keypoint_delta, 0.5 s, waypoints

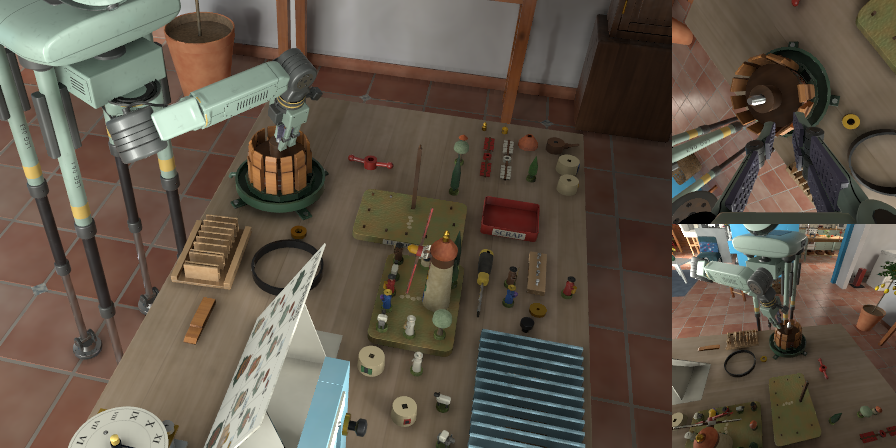R -106 1033 1479, -15 93 33, 57 35 -74, 22. Base. Camera 1251, 1 66 75, 100 -2 0

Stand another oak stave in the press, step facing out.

R488522539546530436523503417
